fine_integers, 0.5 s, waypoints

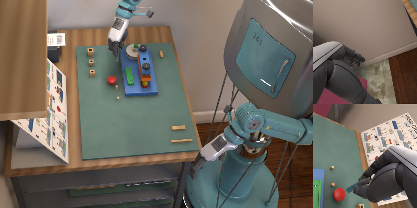R 393 -438 951, 1 1 -100, 89 45 1, 1, tips 16 36 124, 16 58 125, 7 45 63. L 390 124 921, 0 0 -100, -100 0 0, 96, tips 15 12 123, 21 -106 124, 4 -106 125. Base. Camera 1028 626 2105, -41 -51 -76, -83 55 8
39259,-43762,95089,16399,26710,196,69,1625,3574,12405,1605,5803,12510,662,4482,6306,39037,12404,92134,22207,-22213,9,9600,1516,1195,12311,2122,-10563,12425,411,-10616,12531,0,0,0

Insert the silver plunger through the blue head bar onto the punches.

30434,-39305,97590,11934,29068,419,0,1736,4356,12185,1708,5096,12285,659,4489,6306,39038,12421,92107,22215,-22214,-2,9600,1514,1193,12311,2122,-10561,12426,412,-10615,12531,5,15,4
